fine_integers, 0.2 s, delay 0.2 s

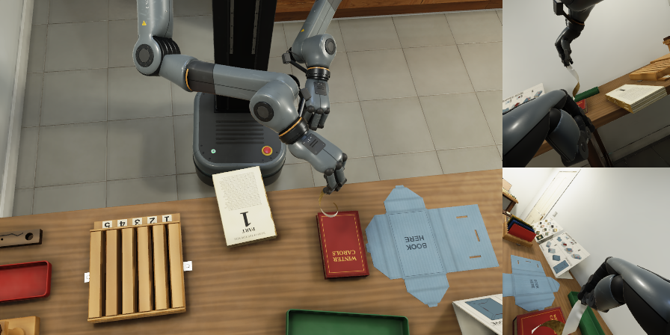R 645 166 1108, 34 33 -88, 61 64 47, 0, tips 14 45 123, 23 47 124, 6 52 127, -13 48 121. L 417 145 929, 49 -23 -84, -87 -13 -48, 0, tips 24 -44 80, 23 -47 124, 6 -44 75, -13 -40 67. Base. Camera 1006 -71 1975, -41 6 -91, 3 100 5
64516,16648,110756,10769,26634,6615,0,1363,4547,12292,2347,4704,12379,560,5224,12698,-1262,4780,12133,41693,14524,92932,-20884,19424,-8002,0,2368,-4390,8046,2350,-4736,12389,560,-4393,7506,-1311,-4036,6706,0,0,0

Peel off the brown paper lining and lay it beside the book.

71813,11764,109498,10891,26580,6703,0,2234,8064,10272,2170,2769,11369,560,3632,11806,-1225,4865,12131,41768,14489,92910,-20887,19427,-7993,0,2307,-4394,8088,2335,-4652,12365,560,-4364,7514,-1314,-3997,6727,-1,0,-1
